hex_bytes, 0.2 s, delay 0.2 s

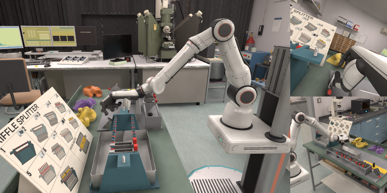R -182 440 873, -46 85 -25, -89 -45 10, 12, tips 25 43 155, 25 90 157, 9 62 105, -14 57 93, -30 55 85. Base. Camera 509, 0 35 94, 100 -1 0

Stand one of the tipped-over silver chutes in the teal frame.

7FE80082A8077F97FCE9F800800800800800800800800800800800800800800800800800800
